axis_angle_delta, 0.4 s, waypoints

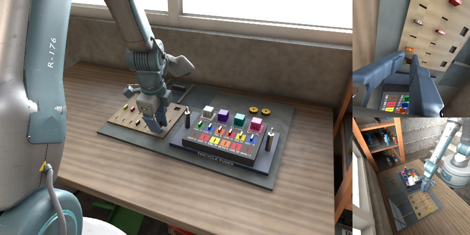R 534 98 40, 20 2 -98, 98 3 20, 17. Base. Camera -29 -254 559, 71 37 -60, 44 -90 -4

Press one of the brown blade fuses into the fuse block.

position: 0.0 -0.2 0.0; gripper: 0.0
base: 0.0 0.0 0.0
